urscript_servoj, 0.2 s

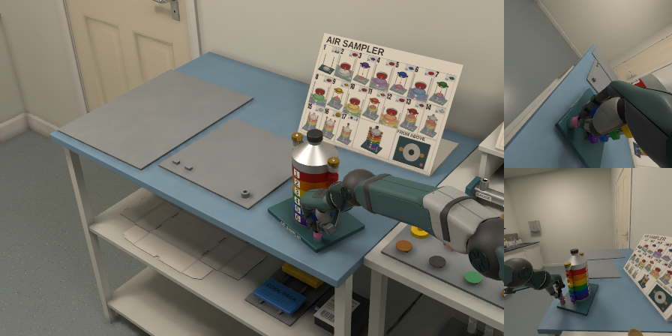R joints -101 78 31 25 -15, -108 809 62, 13 19 -97, -40 91 12, 0, tips 15 37 124, 22 52 125, 7 45 63. Torso joints 670. Base. Camera -630 -339 1085, 26 79 -56, 94 -34 -6
servoj([-1.7684, 1.3660, 0.5428, 0.4429, -0.2695])
rq_move(255)
set_thumb([0.015, 0.037, 0.124])
set_index([0.022, 0.052, 0.125])
set_middle([0.007, 0.045, 0.063])
set_torso([0.670])
set_base([0.000, 0.000, 0.0000])

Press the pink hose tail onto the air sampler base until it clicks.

servoj([-1.7660, 1.3676, 0.5392, 0.4427, -0.2709])
rq_move(252)
set_thumb([0.014, 0.033, 0.124])
set_index([0.016, 0.058, 0.125])
set_base([0.000, 0.000, 0.0001])
